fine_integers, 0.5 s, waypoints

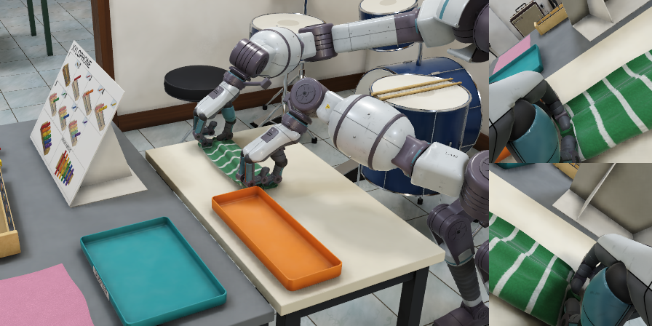R 851 -315 0, 0 0 -100, 100 2 0, 0, tips 24 42 133, 27 70 136, 9 54 93. L 845 -46 0, 0 0 -100, -100 -2 0, 0, tips 24 -41 132, 27 -69 135, 9 -54 93. Base. Camera 1524 1232 815, -39 -80 -46, -90 44 2
85141,-31464,-2,-21990,-22424,-19,31,2408,4154,13265,2711,7017,13550,880,5432,9285,84541,-4550,-16,-22474,21942,-36,14,2386,-4124,13249,2729,-6910,13544,895,-5446,9304,0,0,0

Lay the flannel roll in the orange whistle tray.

84841,-31473,-146,-21983,-22423,4,19,2439,4790,13146,2769,6280,13341,798,5472,9271,84294,-4535,-286,-22456,21946,7,16,2492,-4395,13323,2746,-6567,13506,853,-5374,9254,-2,3,-1
